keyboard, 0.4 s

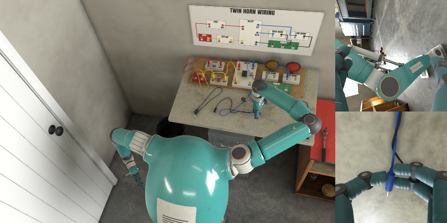R 251 1463 942, 0 100 -2, 19 2 98, 6, tips 0 -13 129, 12 10 130, -12 10 131. L -472 1868 716, 42 36 -83, -18 93 31, 126, tips 0 72 146, 12 -71 147, -12 -71 147. Base. Camera 2340, -13 82 56, 99 16 0

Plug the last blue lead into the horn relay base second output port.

R> x6 L> d28 r87 w61 k1 q1 l9 x13 thumb 0 -4 0 index 0 5 0 middle 0 5 0
